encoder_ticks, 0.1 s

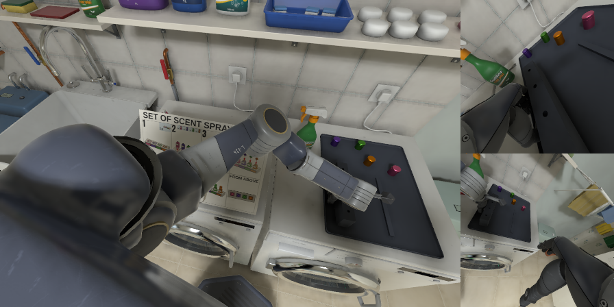R joints 96 49 -58 132 62 -101 11, 344 -343 255, 0 0 -100, 100 0 0, 96, tips 15 -12 123, 21 106 124, 4 106 125, -13 107 122, -28 104 102. L joints -9 73 -115 51 51 -66 109, 582 -17 6, 0 0 -100, -89 -45 0, 13, tips 18 -27 106, 17 -67 108, 6 -43 74, -10 -40 66, -21 -39 60. Torso joints 672. Base. Head 39 52. Camera 92 46 676, 48 39 -79, 63 -78 0
3136,2608,1390,3545,2749,897,2168,96,15,-12,123,21,106,124,4,106,125,-13,107,122,-28,104,102,1951,2884,734,2626,2633,1295,3286,13,18,-27,106,17,-67,108,6,-43,74,-10,-40,66,-21,-39,60,672,0,0,2048,2492,2639

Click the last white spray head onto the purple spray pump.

3136,2607,1390,3545,2748,897,2168,96,15,-12,123,21,106,124,4,106,125,-13,107,122,-28,104,102,1946,2878,734,2617,2631,1300,3286,13,17,-27,106,17,-67,108,6,-43,74,-10,-40,66,-21,-39,59,672,0,0,2048,2492,2639
